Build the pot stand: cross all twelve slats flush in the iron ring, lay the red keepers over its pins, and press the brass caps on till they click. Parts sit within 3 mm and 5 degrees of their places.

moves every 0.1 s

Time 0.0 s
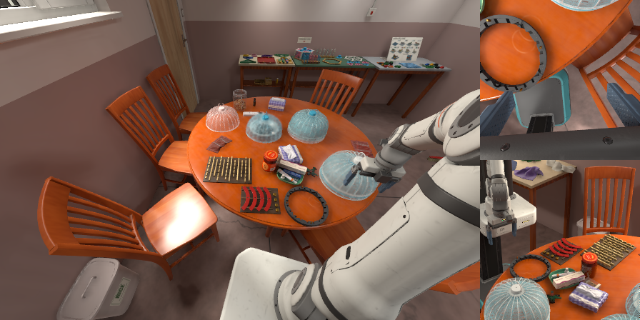C547 R619629338500600501597500474110e568520278

hold
R500502500
R500506500e500506500
R500513500e500514500
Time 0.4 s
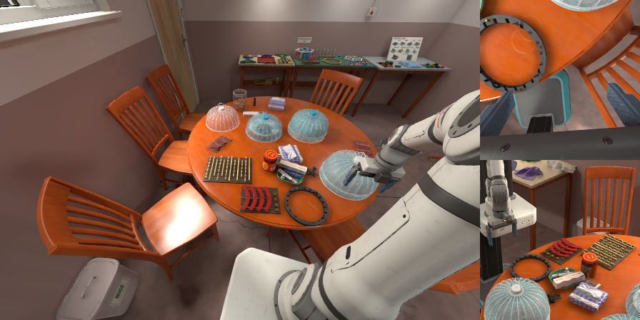C547 R619629338500600501597500474110e569519278

R500519500e500520500
R500524500e501522501
R500527500e502523502
R500525500e501523501
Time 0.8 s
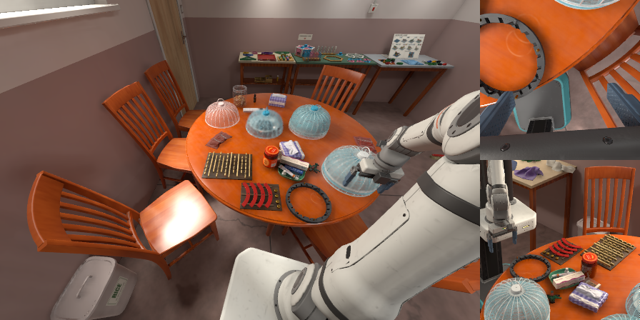C547 R619631338500600501597500474110e569519278

R500522500e500522500
R500521500e500521500
R500520500e499521499
R500522500e500522500
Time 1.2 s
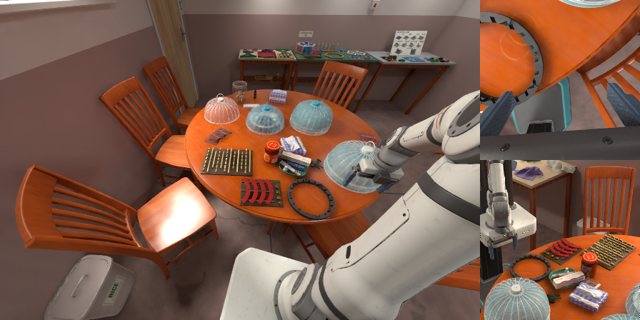C547 R619631338500600501597500474110e569519279

R500522500e500522500
R500521500e500521500
R500520500e499521499
R500520500e499521499
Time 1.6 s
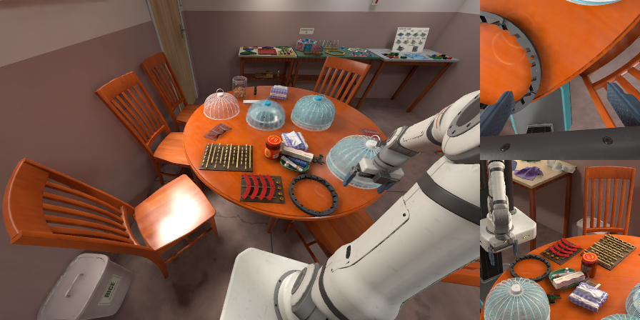C547 R619631338500600501597500474110e569519279

R500521500e500522500
R500521500e500522500
R500520500e499522499
R500515500e497521497
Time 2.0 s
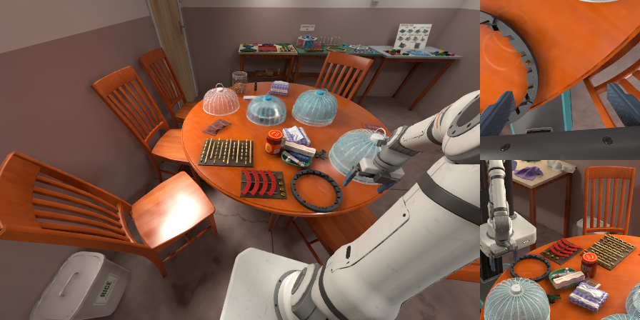C547 R619630338500600501597500474110e569519278

R500509500e498513497
hold
hold
R492501504500500500460
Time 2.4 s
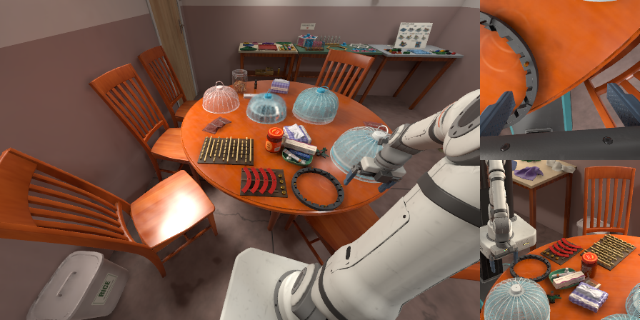C547 R619629338500600501597500474110e568520278

R483501510500499500460
R471500518500498500460
R462500525500498500460
R455500528500497500460
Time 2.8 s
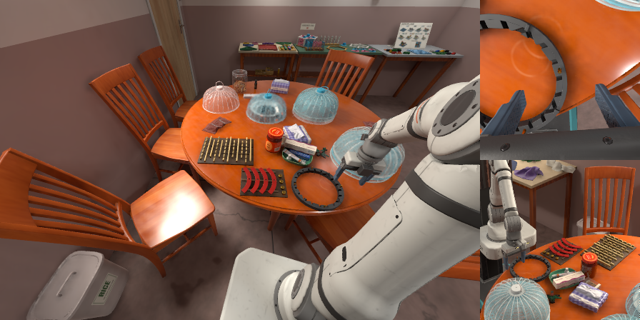C547 R608629344500600500597500476082e565519279

R453500529500497500460
R453500529500497500460
R453500530500498501460
R454500530501498501460
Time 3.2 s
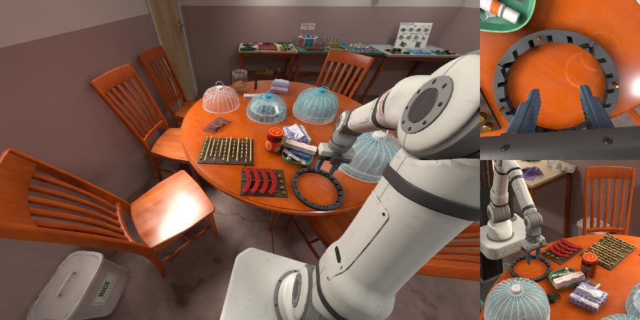C547 R586629358501600500598500480042e560520284

R454500529501497501466
R453500529500497500500
R453500530500497500500
R454501530500497501500
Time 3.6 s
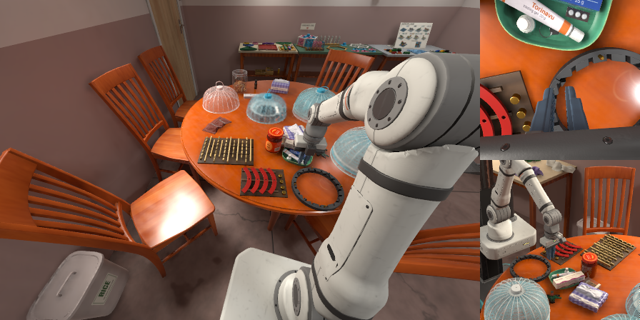C547 R566629370501600500599499485012e554522290

R454500529
R454500529500498501500
R453500529500497500500
R453500530501497500500
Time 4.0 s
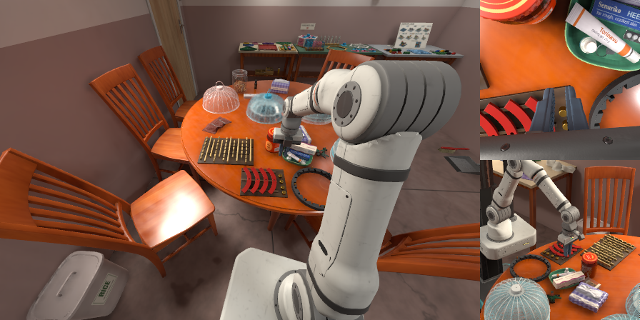C547 R547629382501600500599499488012e548525299

R453500529501497501500
R454500529500497501500
R454501529500497500500
R454501530
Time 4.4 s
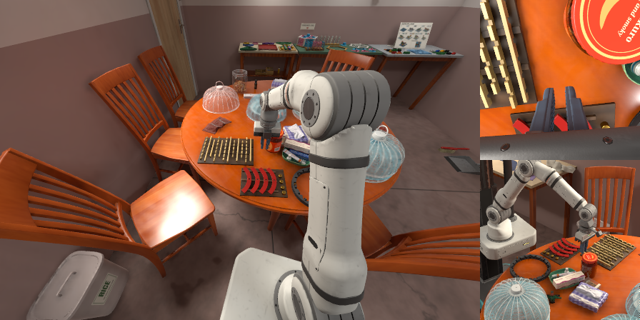C547 R527629394501600500600499492012e541531309

R454501529501498501500
R457502527500497501500
R463505523
R475508515
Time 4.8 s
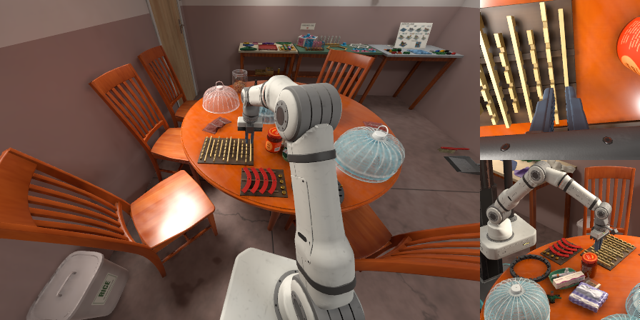C547 R511630404500600500600500495012e533540318

R488509508501499500500
R496506503
hold
hold
hold
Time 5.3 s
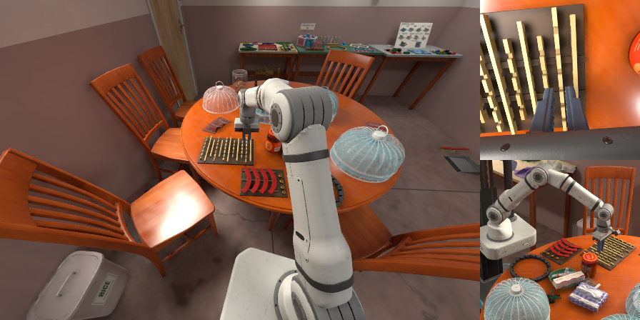C547 R509633405500600501600500496012e531542321

hold
hold
R500505500
R500511500
R500516500
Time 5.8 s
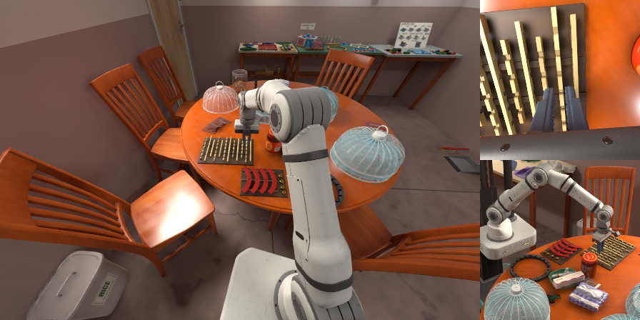C547 R509635405500600501600500496012e531542321

R500518500500501501500
R500518500
R501517500
R500512500
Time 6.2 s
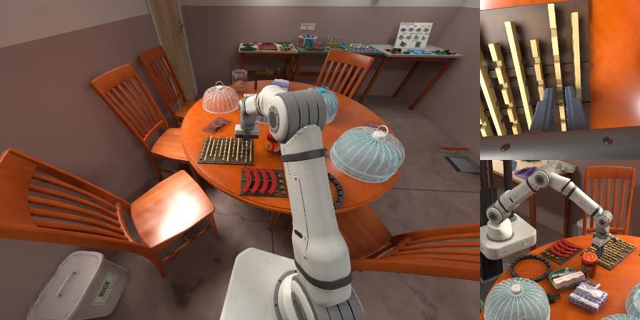C547 R509642405499600501600501495012e530545323

R500508500
hold
R500501500
R500500500500500500488
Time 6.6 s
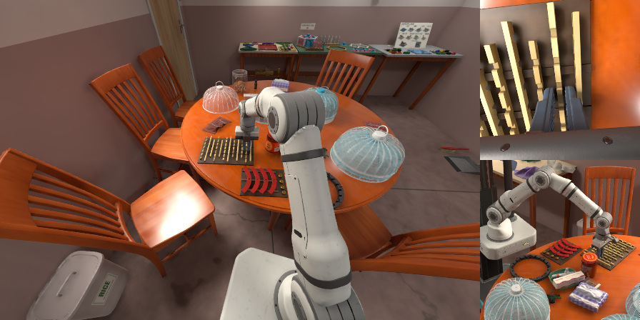C547 R509644405499600501600501495012e530545324

hold
hold
R500499500
hold
hold
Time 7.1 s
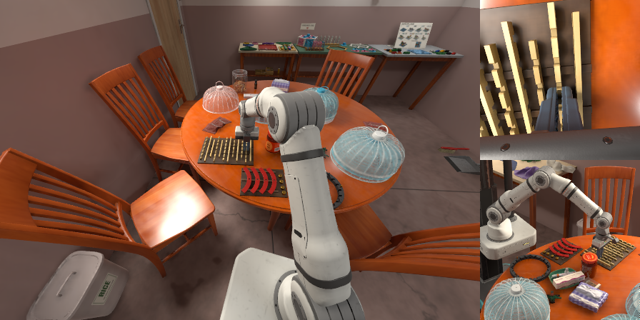C547 R509644405499600500600501495005e530545324

hold
R500490500
R501478499
R503462497500501500500
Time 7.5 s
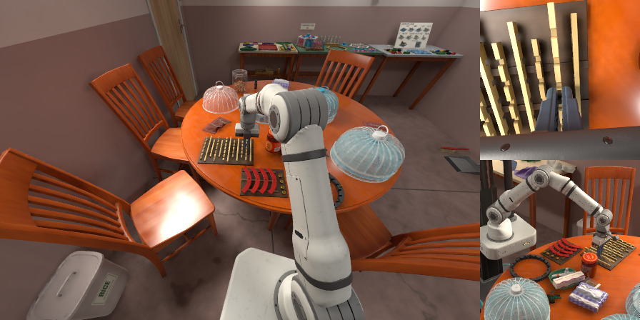C547 R509638405499600501600501495005e531544323

R507452495500504499500
R515447490499509499500
R522450485499513498500
R529458480499517498500
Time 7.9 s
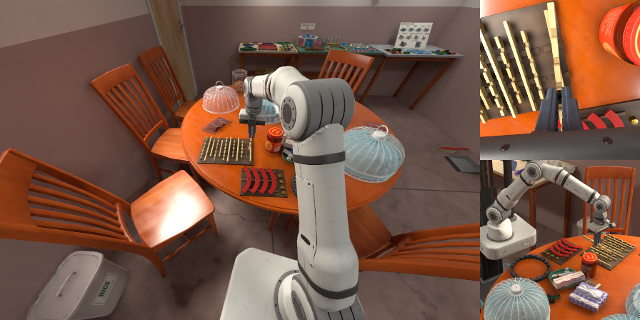C547 R516618401501600500598499481005e534536314

R532467477499519497500
R534476476499520497500
R534482476499520497500
R534487475498520498500
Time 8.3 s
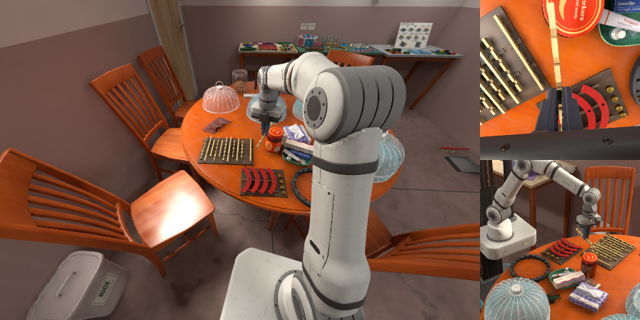C547 R530608391504600498589496454005e540528304

R534491475498520498500
R533494476498520497500
R533496476498519497500
R533498476498519498500
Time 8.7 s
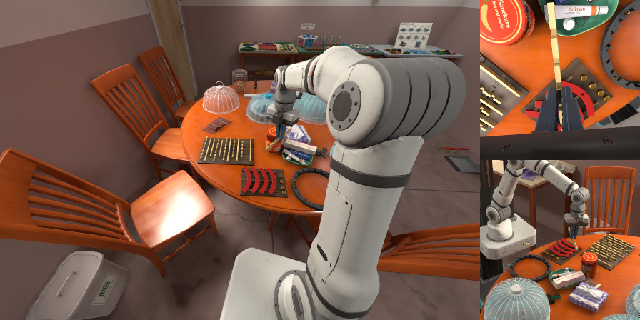C547 R544606381506600494572491431005e545524296

R534499475498520498500
R533501475498520498500
R533502476498520498500
R533504476497520499500
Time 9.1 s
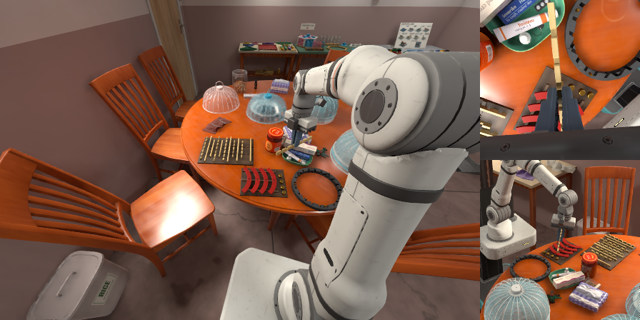C547 R558607371506599490549488414005e549521289

R533506475497520499500
R532509475497520499500
R532512475498519498500
R532517476497519499500
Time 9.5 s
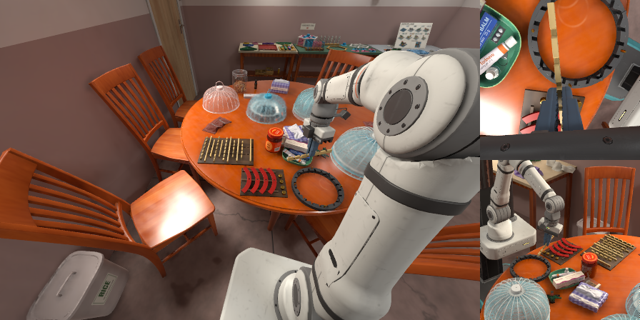C547 R570610362504599485526485405005e553520285

R532524476497519499500
R529534478497518499500
R525543481498516499500
R517547487499511500500
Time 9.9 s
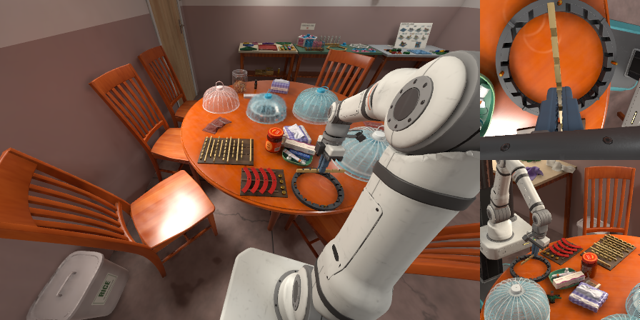C547 R583626352500598481498481402005e558521287

R509546493500506500500
R503535497
R500522499
R500510500
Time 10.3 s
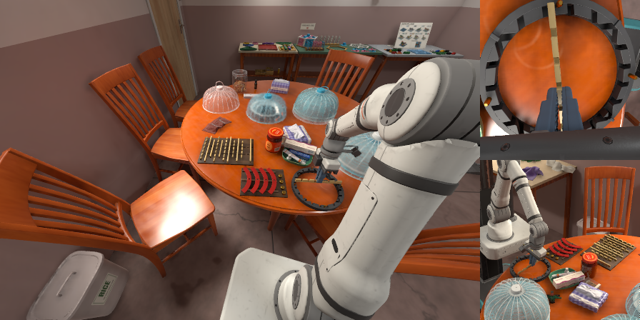C547 R585639351499598481495481402005e562524293

hold
hold
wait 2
R500502500
R499505500
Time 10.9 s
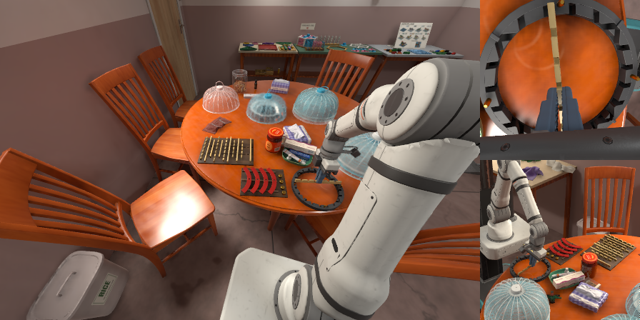C547 R585640351499598481495481402005e562524294

R499506500
R500505500
R500503501
R500502502
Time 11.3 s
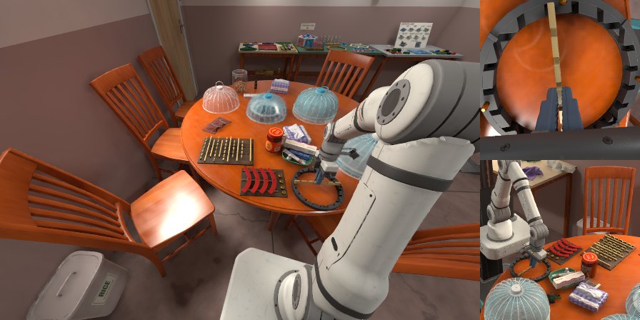C547 R585642351499598481495481402005e562525295

R500502502
R500502502
R500502501505500500500
R500503500510500499500
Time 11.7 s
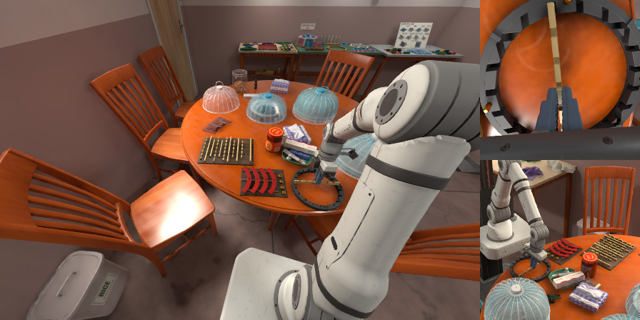C547 R585643352499599483496483402005e562525295

R500504499512500499500
R500505499511500499500
R500505499508500500500
R500503499505500500500
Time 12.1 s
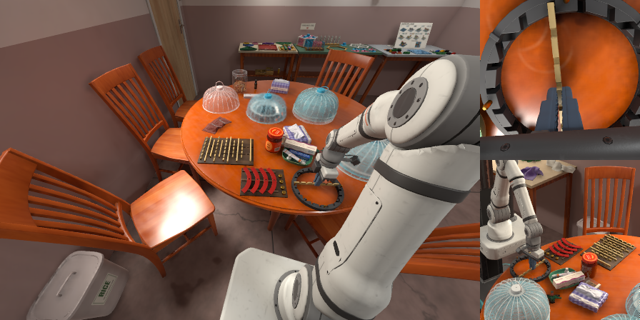C547 R585644352500600497495497400005e561522290

R500502500
R500501500501500500500
hold
hold
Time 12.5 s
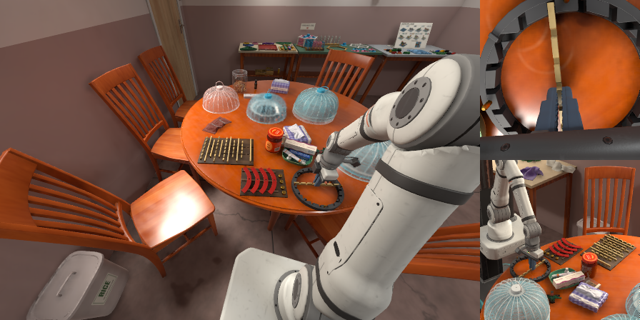C547 R585645352500600500495500400005e561522289

R500499500500500500510
R500499500500500500508
hold
R500498500
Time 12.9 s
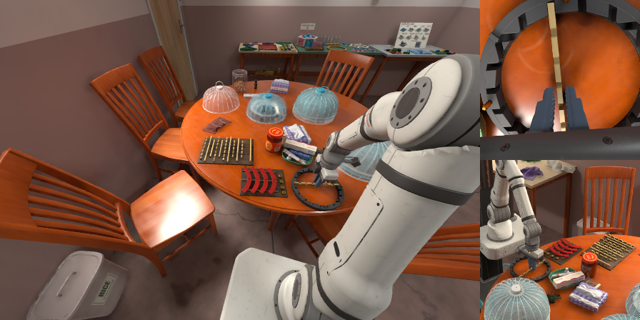C547 R585645352500600500495500400013e561522289

R500491500
R498481501
R490470504500497500500
R481464509500492500500
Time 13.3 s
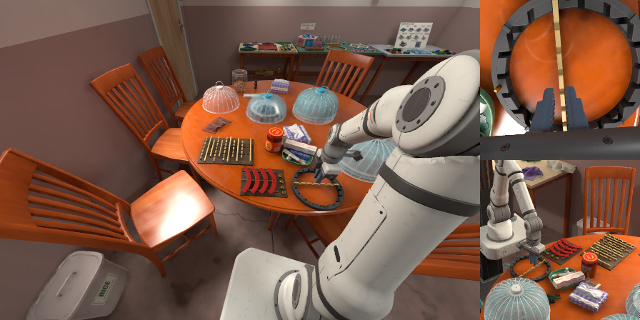C547 R583638352500600500497500400013e559520285

R468470516500487500500
R458482521500483500500
R452492524500481500500
R452497524500481500500
